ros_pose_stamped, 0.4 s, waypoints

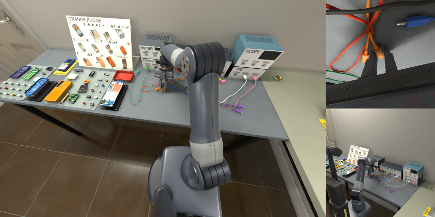R 483 230 836, -41 8 -91, -20 -98 1, 17. Base. Camera 10 163 1355, 53 7 -84, 13 -99 0
pose: {position: {x: 0.4829, y: 0.2301, z: 0.8359}, orientation: {x: -0.972, y: 0.099, z: 0.214, w: 0.018}}
gripper: {position: 0.0175}
base: {forward: 0.0000, left: 0.0000, turn_left: 0.000}

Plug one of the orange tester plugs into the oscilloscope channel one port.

pose: {position: {x: 0.4832, y: 0.2299, z: 0.8363}, orientation: {x: -0.972, y: 0.099, z: 0.214, w: 0.018}}
gripper: {position: 0.0005}
base: {forward: 0.0001, left: 0.0000, turn_left: 0.000}
